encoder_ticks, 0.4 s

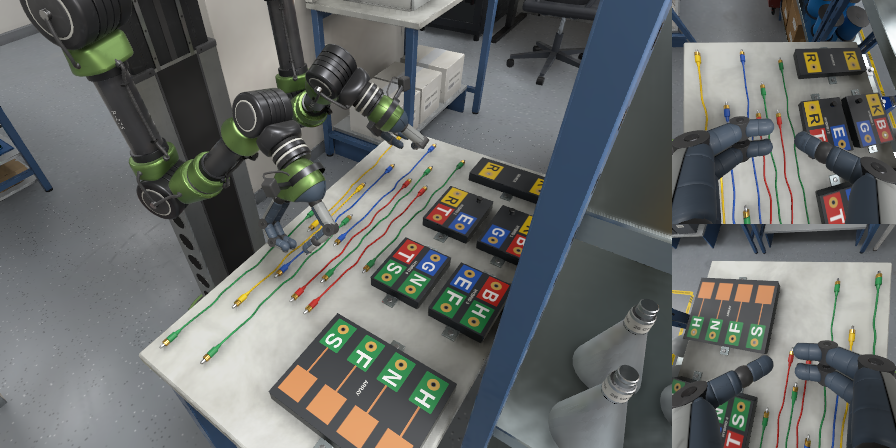R joints -17 -1 137 154 84 -17, 488 -224 149, 24 -48 -84, -96 -25 -13, 19, tips 0 -19 130, 12 17 130, -12 17 130. L joints -32 3 130 141 89 -9, 485 146 148, 23 52 -82, 96 -24 11, 20, tips 0 19 129, 12 -18 131, -12 -18 131. Torso joints 626. Base. Camera 878 -567 689, -48 55 -69, 79 61 -7
1855,2033,3603,3805,3008,1849,19,0,-19,130,12,17,130,-12,17,130,1689,2085,3531,3656,3062,1943,20,0,19,129,12,-18,131,-12,-18,131,626,0,0,2048

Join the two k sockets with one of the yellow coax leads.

1895,1874,3632,3851,2976,1714,20,0,-19,130,12,18,130,-12,18,130,1555,2007,3487,3601,3135,1930,20,0,19,130,12,-18,130,-12,-18,130,626,0,0,2048
